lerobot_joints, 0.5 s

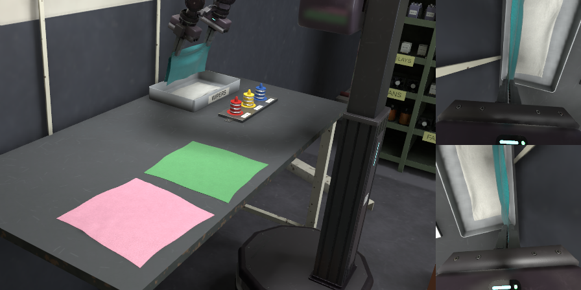R joints 90 30 -106 88 -63 -16 56, 586 -128 186, 33 0 -94, 94 0 33, 3. L joints 91 22 -107 84 -64 -15 61, 587 82 187, 34 0 -94, -94 0 -34, 3. Torso joints 843. Base. Camera -440 1565 671, 44 -79 -43, -85 -51 8
{"right_j1.pos": 89.6, "right_j2.pos": 30.5, "right_j3.pos": -105.5, "right_j4.pos": 87.9, "right_j5.pos": -63.4, "right_j6.pos": -16.2, "right_j7.pos": 56.3, "right_grip.pos": 2, "left_j1.pos": 91.0, "left_j2.pos": 22.3, "left_j3.pos": -107.5, "left_j4.pos": 84.4, "left_j5.pos": -63.9, "left_j6.pos": -15.2, "left_j7.pos": 61.2, "left_grip.pos": 2, "t1.pos": 843.4, "forward.pos": 0.0, "left.pos": 0.0, "turn_left.pos": 0.0}

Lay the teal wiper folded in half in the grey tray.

{"right_j1.pos": 85.2, "right_j2.pos": 29.9, "right_j3.pos": -110.9, "right_j4.pos": 85.0, "right_j5.pos": -47.7, "right_j6.pos": -26.2, "right_j7.pos": 50.9, "right_grip.pos": 5, "left_j1.pos": 87.0, "left_j2.pos": 20.7, "left_j3.pos": -113.5, "left_j4.pos": 80.8, "left_j5.pos": -49.9, "left_j6.pos": -25.3, "left_j7.pos": 57.5, "left_grip.pos": 4, "t1.pos": 843.5, "forward.pos": 0.0, "left.pos": 0.1, "turn_left.pos": 0.0}
